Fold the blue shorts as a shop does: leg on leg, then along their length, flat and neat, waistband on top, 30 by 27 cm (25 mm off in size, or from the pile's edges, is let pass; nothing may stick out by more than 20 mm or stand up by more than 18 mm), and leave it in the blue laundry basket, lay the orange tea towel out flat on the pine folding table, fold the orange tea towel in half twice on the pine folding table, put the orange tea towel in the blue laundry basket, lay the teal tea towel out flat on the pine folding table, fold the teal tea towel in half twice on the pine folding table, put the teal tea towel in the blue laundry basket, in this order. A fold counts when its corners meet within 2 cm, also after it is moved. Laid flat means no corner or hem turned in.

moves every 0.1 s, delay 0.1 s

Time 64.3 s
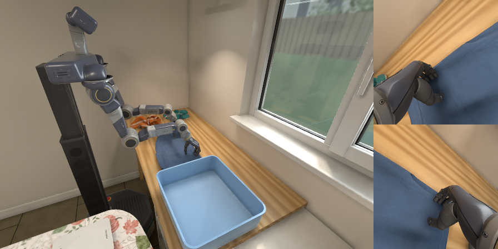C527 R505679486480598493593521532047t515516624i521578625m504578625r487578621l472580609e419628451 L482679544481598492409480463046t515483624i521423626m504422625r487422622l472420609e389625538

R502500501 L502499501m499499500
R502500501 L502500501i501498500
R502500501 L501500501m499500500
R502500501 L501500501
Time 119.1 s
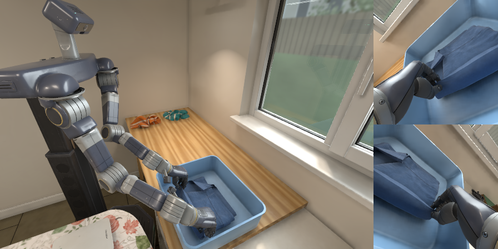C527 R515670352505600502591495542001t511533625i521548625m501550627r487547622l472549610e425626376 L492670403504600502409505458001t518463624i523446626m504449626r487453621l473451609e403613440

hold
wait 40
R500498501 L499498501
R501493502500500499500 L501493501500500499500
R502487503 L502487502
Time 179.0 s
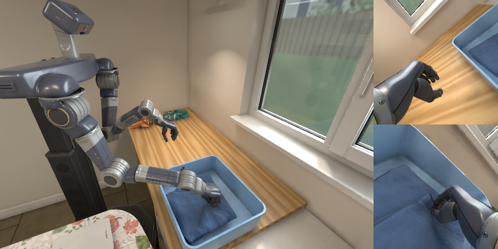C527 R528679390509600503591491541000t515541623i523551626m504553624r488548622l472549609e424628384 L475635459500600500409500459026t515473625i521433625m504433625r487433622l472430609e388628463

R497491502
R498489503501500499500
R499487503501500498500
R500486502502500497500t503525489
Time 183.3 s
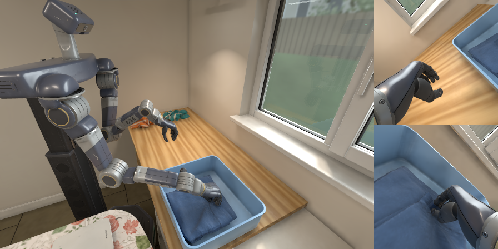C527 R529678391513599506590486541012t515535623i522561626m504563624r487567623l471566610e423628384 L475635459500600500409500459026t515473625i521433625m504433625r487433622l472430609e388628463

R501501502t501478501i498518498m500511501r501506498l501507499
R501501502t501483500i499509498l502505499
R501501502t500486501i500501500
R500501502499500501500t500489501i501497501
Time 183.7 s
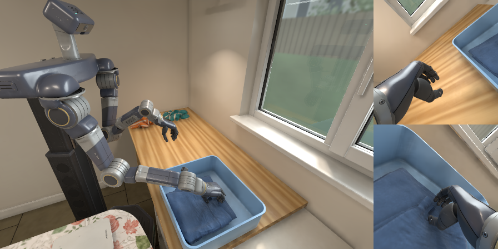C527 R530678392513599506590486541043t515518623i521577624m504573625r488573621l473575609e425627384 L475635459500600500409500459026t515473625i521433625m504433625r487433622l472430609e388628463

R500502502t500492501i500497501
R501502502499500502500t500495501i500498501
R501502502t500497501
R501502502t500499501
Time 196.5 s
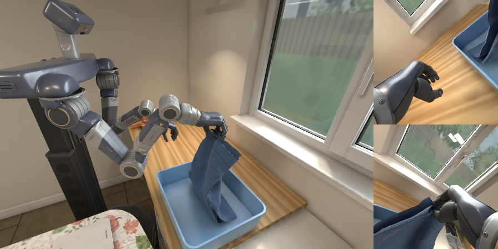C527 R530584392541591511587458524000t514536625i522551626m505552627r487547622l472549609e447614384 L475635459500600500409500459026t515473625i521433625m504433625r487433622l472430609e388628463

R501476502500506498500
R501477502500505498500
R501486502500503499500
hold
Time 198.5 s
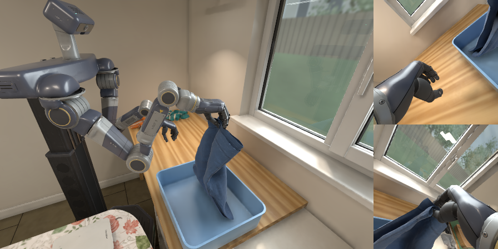C527 R531575392544589508588455516000t514537625i522551626m505552627r487547622l472549609e452609385 L475635459500600500409500459026t515473625i521433625m504433625r487433622l472430609e388628463

R491498497500499499500
R490498496500498500500
R490498496500498500500
R490498497500498500500
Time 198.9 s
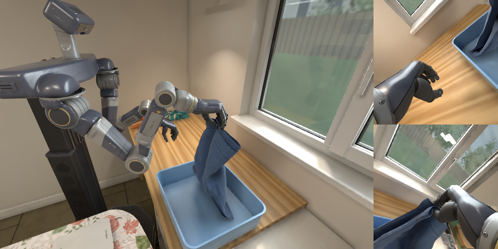C527 R528575391544589509587455518000t514537625i522551626m505552627r487547622l472549609e451610384 L475635459500600500409500459026t515473625i521433625m504433625r487433622l472430609e388628463

R490498497
R490498497500499500500
R490498496500498500500
R490498496
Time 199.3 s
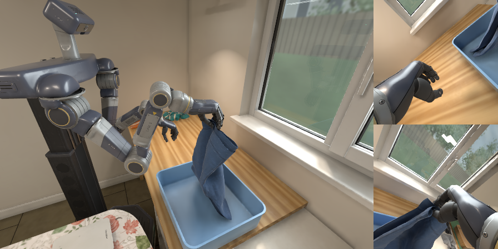C527 R524574390544589510587454520000t514537625i522551626m505552627r487547622l472549609e450611383 L475635459500600500409500459026t515473625i521433625m504433625r487433622l472430609e388628463

R490498497500498500500
R490498497
R490498497500499500500
R493498498
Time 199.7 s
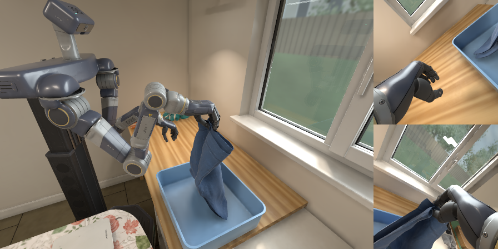C527 R521574388544589511586454522000t514537625i522551626m505552626r487547622l472549609e450612382 L475635459500600500409500459026t515473625i521433625m504433625r487433622l472430609e388628463

hold
hold
R499499501
hold
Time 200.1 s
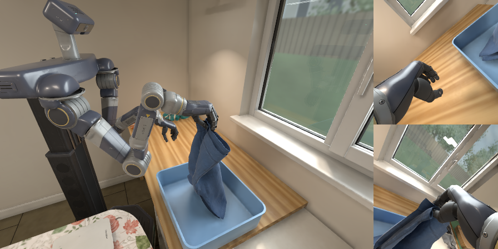C527 R520574387544589511586454522000t514537625i522551626m505552626r487547622l472549609e450612382 L475635459500600500409500459026t515473625i521433625m504433625r487433622l472430609e388628463

hold
hold
hold
hold
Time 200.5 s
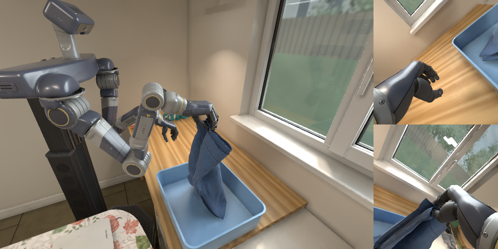C527 R520574387544589511586454522000t514537625i522551626m505552626r487547622l472549609e450612382 L475635459500600500409500459026t515473625i521433625m504433625r487433622l472430609e388628463

hold
hold
hold
R498498501
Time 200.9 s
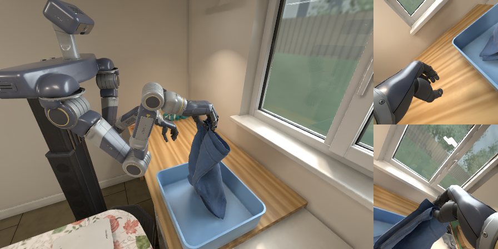C527 R520574387544589511586454522000t514537625i522551626m505552626r487547622l472549609e450612382 L475635459500600500409500459026t515473625i521433625m504433625r487433622l472430609e388628463

R499494501
R499489501
R499487501500500499500
R500487502
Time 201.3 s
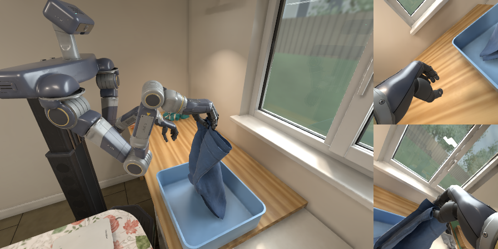C527 R520571387544589512586454522000t514537625i522551626m505552626r487547622l472549609e452609382 L475635459500600500409500459026t515473625i521433625m504433625r487433622l472430609e388628463

R501486502500500499500
R502486503
R505485504500500499500
R507485506
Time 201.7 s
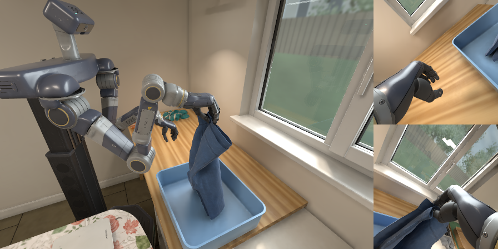C527 R522566388545588512586453522000t514537625i522551626m505552626r487547622l472549609e456605382 L475635459500600500409500459026t515473625i521433625m504433625r487433622l472430609e388628463

R510487507500500499500
R512489508500500498500
R513492508
R514495508501500499500
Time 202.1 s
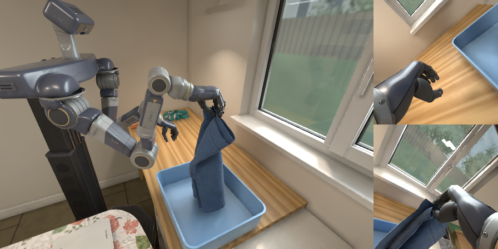C527 R527561391547588512585452522000t514537625i522551626m505552626r487547622l472549609e459601383 L475635459500600500409500459026t515473625i521433625m504433625r487433622l472430609e388628463

R514497508
R514497509500500498500
R514498510
R514498509
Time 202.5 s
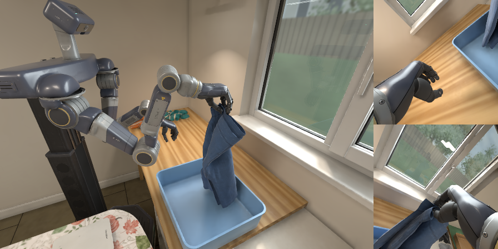C527 R534560394548587512584450522000t514537625i522551626m505552626r487547622l472549609e460599384 L475635459500600500409500459026t515473625i521433625m504433625r487433622l472430609e388628463

R514498508500500499500
R513498508
R512499508500500499500
R512499508
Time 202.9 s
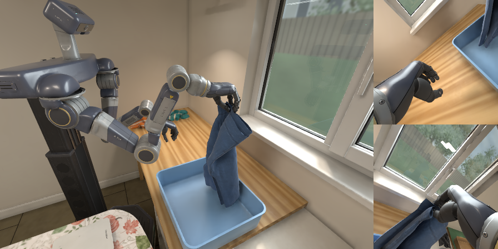C527 R541560397548587512584450522000t514537625i522551626m505552626r487547622l472549609e461598385 L475635459500600500409500459026t515473625i521433625m504433625r487433622l472430609e388628463

R510499507501500499500
R509499506
R508499505500500498500
R506499505
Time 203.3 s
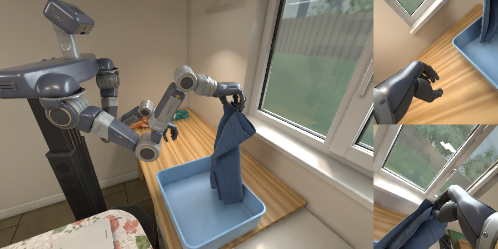C527 R546561400549586513583449521000t514537625i522551626m505552626r487547622l472549609e462596386 L475635459500600500409500459026t515473625i521433625m504433625r487433622l472430609e388628463

hold
R499498502
hold
hold
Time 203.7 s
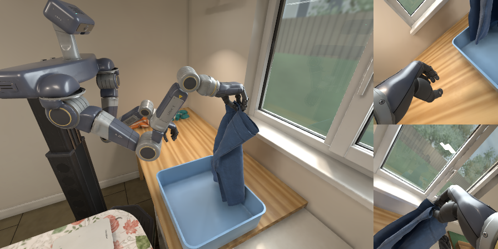C527 R548561401550586513583448522000t514537625i522551626m505552626r487547622l472549609e462596387 L475635459500600500409500459026t515473625i521433625m504433625r487433622l472430609e388628463

hold
hold
hold
hold
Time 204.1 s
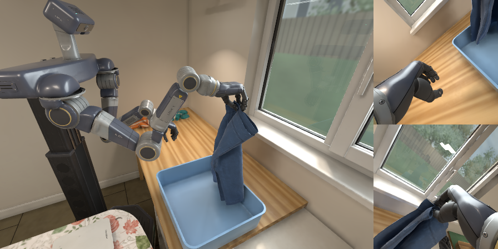C527 R548561401550586513583448522000t514537625i522551626m505552626r487547622l472549609e462596387 L475635459500600500409500459026t515473625i521433625m504433625r487433622l472430609e388628463

hold
hold
hold
hold
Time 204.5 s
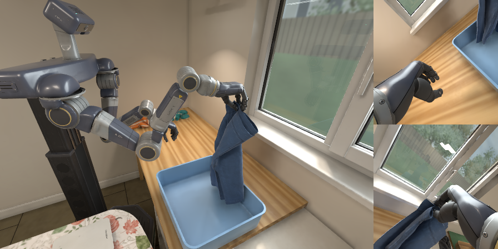C527 R548561401550586513583448522000t514537625i522551626m505552626r487547622l472549609e462596387 L475635459500600500409500459026t515473625i521433625m504433625r487433622l472430609e388628463

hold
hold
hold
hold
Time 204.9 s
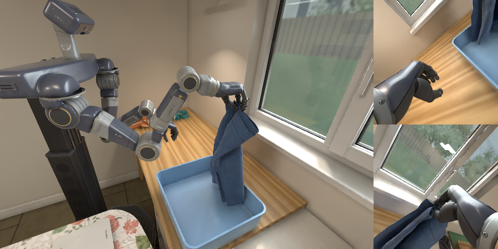C527 R548561401550586513583448522000t514537625i522551626m505552626r487547622l472549609e462596387 L475635459500600500409500459026t515473625i521433625m504433625r487433622l472430609e388628463

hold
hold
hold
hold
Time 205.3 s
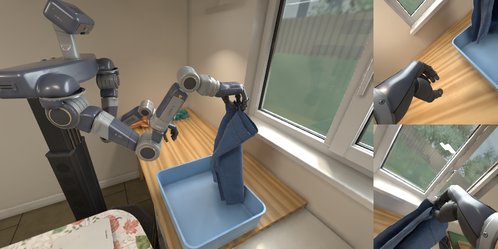C527 R548561401550586513583448522000t514537625i522551626m505552626r487547622l472549609e462596387 L475635459500600500409500459026t515473625i521433625m504433625r487433622l472430609e388628463

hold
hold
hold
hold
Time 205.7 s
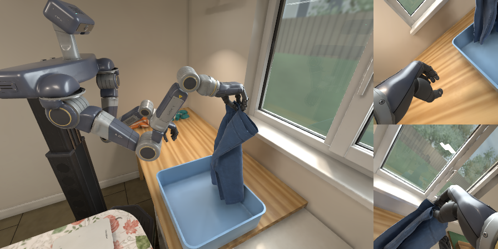C527 R548561401550586513583448522000t514537625i522551626m505552626r487547622l472549609e462596387 L475635459500600500409500459026t515473625i521433625m504433625r487433622l472430609e388628463

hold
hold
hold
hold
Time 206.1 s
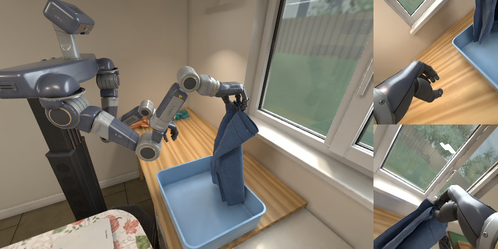C527 R548561401550586513583448522000t514537625i522551626m505552626r487547622l472549609e462596387 L475635459500600500409500459026t515473625i521433625m504433625r487433622l472430609e388628463

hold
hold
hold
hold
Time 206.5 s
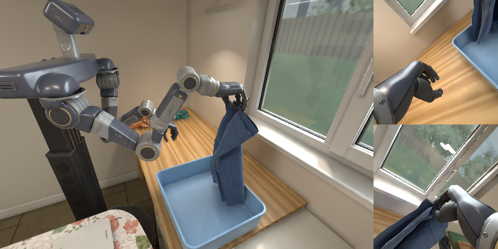C527 R548561401550586513583448522000t514537625i522551626m505552626r487547622l472549609e462596387 L475635459500600500409500459026t515473625i521433625m504433625r487433622l472430609e388628463

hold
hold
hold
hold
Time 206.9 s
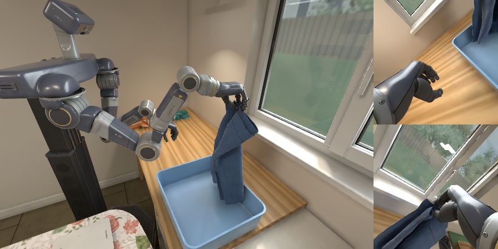C527 R548561401550586513583448522000t514537625i522551626m505552626r487547622l472549609e462596387 L475635459500600500409500459026t515473625i521433625m504433625r487433622l472430609e388628463

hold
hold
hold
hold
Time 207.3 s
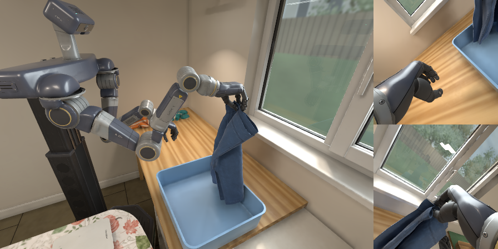C527 R548561401550586513583448522000t514537625i522551626m505552626r487547622l472549609e462596387 L475635459500600500409500459026t515473625i521433625m504433625r487433622l472430609e388628463

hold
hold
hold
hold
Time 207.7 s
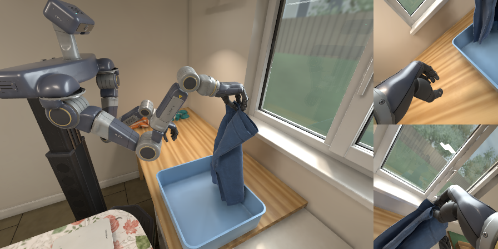C527 R548561401550586513583448522000t514537625i522551626m505552626r487547622l472549609e462596387 L475635459500600500409500459026t515473625i521433625m504433625r487433622l472430609e388628463

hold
R498497500 L499499502
R497494500 L498497508500502500500
R496491500501500499500 L496495515500505500500
R495487500501499498500 L495494521500507500500
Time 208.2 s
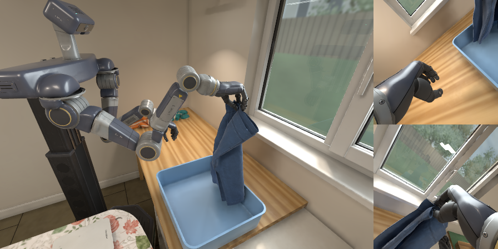C527 R548560401550585513583448522000t514537625i522551626m505552626r487547622l472549609e462596387 L475634461500600500408500461026t515473625i521433625m504433625r487433622l472430609e388629465

R494485500500499497500 L495493525500508500500
R493483499500500497500 L495492528500508500500
R492482499501500497500 L495492530500509500500
R493480499501499496500e503493504 L495492532500510500500
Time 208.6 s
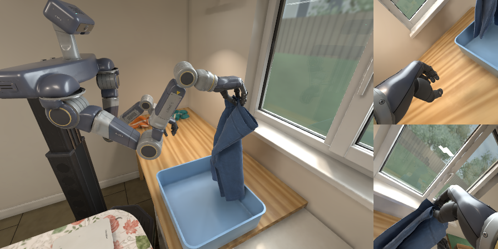C527 R547554401553584514581445522000t514537625i522551626m505552627r487547622l472549609e463594387 L474631471500600500404500471026t515473625i521433625m504433625r487433622l472430609e389630469

R493480500501499496500e504493504 L495492532500510500500e509499499
R492479501501499496500 L494493533500512498500e510500499
R492479501501499496500 L494493533500513497500e510501502
R492479501501499496500 L494494532500513497500e514499500
